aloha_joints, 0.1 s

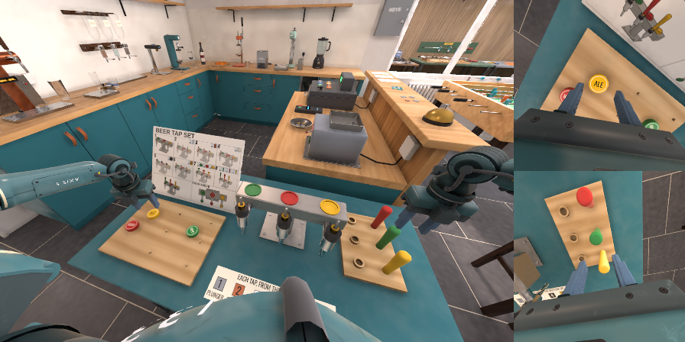R joints 111 63 -123 103 -84 74 -138, 441 -340 186, 0 0 -100, -10 -100 0, 46. L joints 69 77 -91 87 -97 62 -151, 435 499 79, 12 3 -99, 29 -96 1, 56. Torso joints 455. Base. Head 11 40. Camera 113 16 592, 75 15 -64, 19 -98 0
[1.206, 1.340, -1.589, 1.516, -1.691, 1.086, -2.639, 0.51, 1.930, 1.102, -2.143, 1.806, -1.464, 1.295, -2.400, 0.41, 0.455, 0.000, 0.000, 0.000, 0.193, 0.700]

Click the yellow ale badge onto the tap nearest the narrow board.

[1.266, 1.322, -1.697, 1.494, -1.672, 1.038, -2.639, 0.51, 1.931, 1.102, -2.142, 1.805, -1.463, 1.296, -2.401, 0.41, 0.454, 0.000, 0.000, 0.000, 0.192, 0.699]
